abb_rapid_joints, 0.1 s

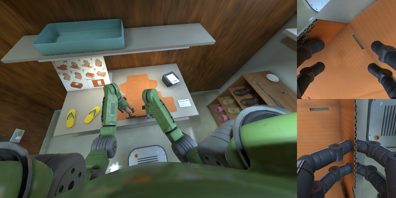R joints -24 -30 61 76 128 136 -28, 390 -62 72, 1 0 -100, -100 0 -1, 0, tips 19 2 142, 18 15 144, -18 15 144, -18 2 142. L joints -6 -12 49 68 134 146 2, 436 109 58, -16 -20 -97, 60 75 -26, 63, tips 19 41 146, 18 -38 146, -18 -41 146, -18 41 146. Torso joints 752. Base. Camera 98 -10 783, 51 -7 -86, -14 -99 0
T_ROB_R: MoveAbsJ [-23.7,-29.7,60.8,76.3,128.4,136.5,-27.7], vmax, fine, tool0;
T_ROB_R: g_MoveTo 0.0;
T_ROB_R: Set_thumb [18.7,2.0,142.4];
T_ROB_R: Set_index [18.4,14.6,143.9];
T_ROB_R: Set_middle [-18.4,15.0,143.6];
T_ROB_R: Set_ring [-18.4,2.1,142.2];
T_ROB_L: MoveAbsJ [-5.6,-12.4,49.2,67.5,134.5,146.4,2.2], vmax, fine, tool0;
T_ROB_L: g_MoveTo 63.3;
T_ROB_L: Set_thumb [18.5,41.2,146.4];
T_ROB_L: Set_index [18.4,-38.1,146.4];
T_ROB_L: Set_middle [-18.4,-40.7,146.4];
T_ROB_L: Set_ring [-18.4,41.2,146.5];
Set_torso [752.2];
Set_base [0.0,0.0,0.0];

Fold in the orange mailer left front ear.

T_ROB_R: MoveAbsJ [-23.6,-29.3,60.5,76.0,128.7,136.2,-27.7], vmax, fine, tool0;
T_ROB_R: Set_thumb [18.6,16.2,133.3];
T_ROB_R: Set_index [18.4,-15.4,125.9];
T_ROB_R: Set_middle [-18.4,-10.6,130.3];
T_ROB_R: Set_ring [-18.4,27.1,124.2];
T_ROB_L: MoveAbsJ [-5.5,-12.3,49.1,67.4,134.7,146.2,2.2], vmax, fine, tool0;
T_ROB_L: g_MoveTo 68.0;
T_ROB_L: Set_index [18.4,-43.1,147.4];
T_ROB_L: Set_middle [-18.4,-41.1,146.5];
T_ROB_L: Set_ring [-18.4,40.9,146.4];
Set_base [-0.1,-0.1,0.0];
